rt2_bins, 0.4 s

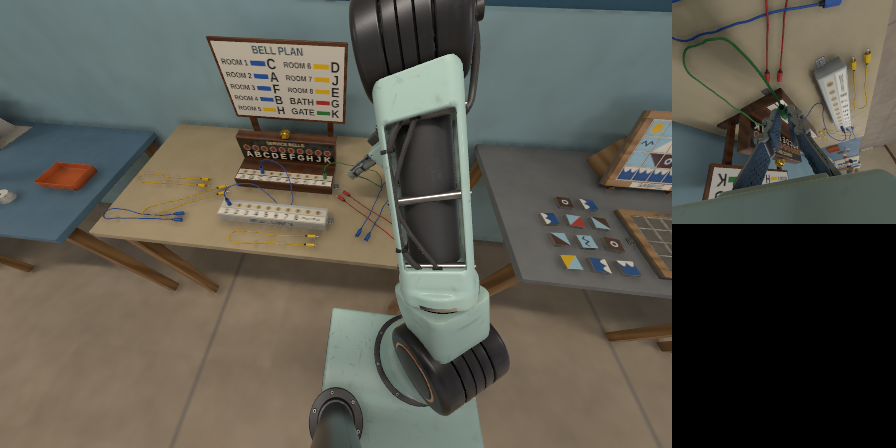R 540 150 164, 15 54 -83, -96 28 0, 13. Base. Camera -10 144 687, 54 7 -84, 13 -99 0

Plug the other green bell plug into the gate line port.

0 133 147 134 107 133 232 255 128 128 128
